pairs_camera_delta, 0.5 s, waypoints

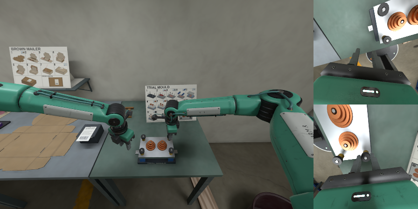R 79 189 635, 1 81 59, -5 -59 81, 28. L -160 207 531, 0 81 59, 89 27 -36, 37. Base. Camera 638, 0 -81 -59

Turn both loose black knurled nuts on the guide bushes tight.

R: position x=+0 y=+0 z=+0 rotation rx=+1.3 ry=+52.0 rz=+38.3 grip=-28 | L: position x=+0 y=+0 z=+0 | base forward=+0 left=+0 turn_left=+0.0
